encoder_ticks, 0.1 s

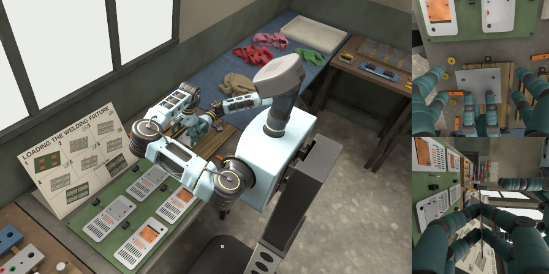R joints 38 60 -69 99 -18 55 65, 402 -83 164, -5 100 -5, -6 5 100, 0, tips 19 -5 130, 19 6 131, -19 7 130, -19 -5 130. L joints 99 11 -97 95 -82 84 80, 406 -40 203, 0 1 -100, 100 -7 0, 89, tips 19 52 131, 19 -53 131, -19 -52 131, -19 52 131. Torso joints 765. Base. Camera -126 741 1139, 35 -62 -70, -81 -57 10
2486,2729,1267,3173,1842,2674,2785,0,19,-5,130,19,6,131,-19,7,130,-19,-5,130,3175,2168,947,3132,1116,3009,2958,89,19,52,131,19,-53,131,-19,-52,131,-19,52,131,765,0,0,2048

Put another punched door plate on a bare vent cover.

2454,2717,1274,3190,1880,2630,2776,0,19,9,123,19,-17,117,-19,-13,119,-19,17,118,3179,2148,955,3118,1129,3015,3006,89,19,52,131,19,-53,132,-19,-53,131,-19,52,131,765,0,0,2048
